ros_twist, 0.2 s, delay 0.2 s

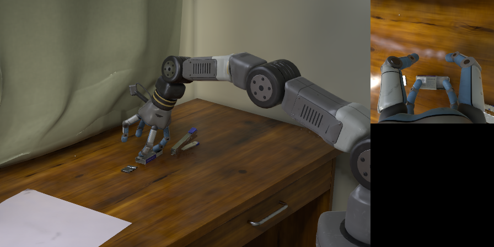R 491 -424 34, 44 -18 -88, -89 -20 -40, 71, tips 0 -42 123, 42 0 123, 0 42 123, -41 0 123. Camera 437 1030 631, -4 -94 -35, -100 4 -1

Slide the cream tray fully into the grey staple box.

twist: {linear: {x: 0.003, y: -0.012, z: 0.004}, angular: {x: -0.01, y: 0.03, z: 0.00}}
gripper: {position: 0.086}
thumb: {thumb_x: 0.000, thumb_y: -0.018, thumb_z: 0.000}
index: {index_x: 0.014, index_y: 0.000, index_z: 0.000}
middle: {middle_x: 0.000, middle_y: 0.013, middle_z: 0.000}
ring: {ring_x: -0.024, ring_y: 0.000, ring_z: -0.001}
